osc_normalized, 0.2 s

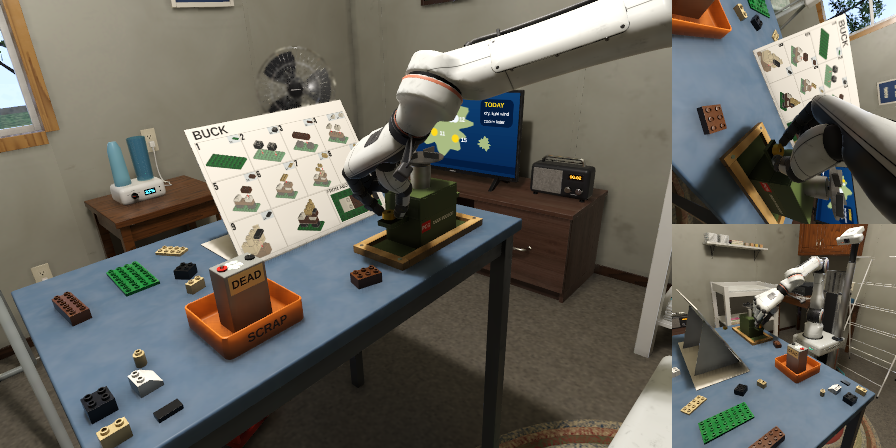R 611 102 98, 13 -47 -87, 97 25 1, 8, tips 21 46 176, 22 87 178, 9 62 91, -14 58 81, -31 58 73. Base. Camera 70 690 398, 71 -60 -37, -67 -74 -9

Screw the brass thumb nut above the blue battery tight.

[0.006, -0.003, -0.002, -0.007, 0.005, -0.462, 1.00, 0.000, 0.000, 0.000, 0.000, 0.000, 0.000, 0.001, 0.013, -0.008, 0.001, 0.006, -0.006, -0.004, 0.006, -0.003, 0.000, 0.000, 0.000]
